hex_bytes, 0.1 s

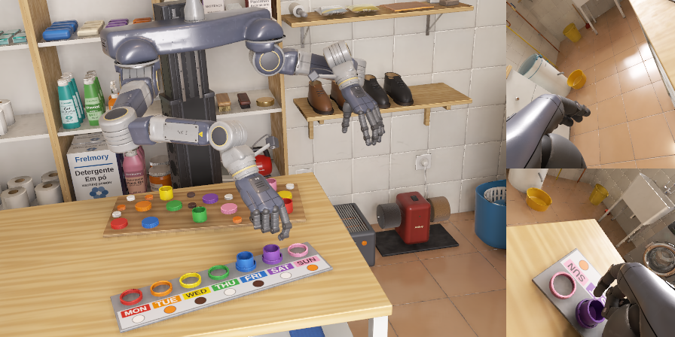R -5 639 1086, 0 100 -1, 60 -1 -80, 36, tips 15 12 112, 15 82 113, 6 44 71, -10 40 63, -22 40 57. L 254 579 1498, 0 100 0, -47 0 89, 96, tips 15 12 123, 21 -106 124, 4 -106 125, -13 -107 122, -28 -104 102. Base. Camera 691, -3 40 91, 100 7 0

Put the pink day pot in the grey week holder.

8B97297F58048057869F28008008008008008008007FA80D801802811800800800800800800800800800000800800800800800800800800800800800800800800800800800800
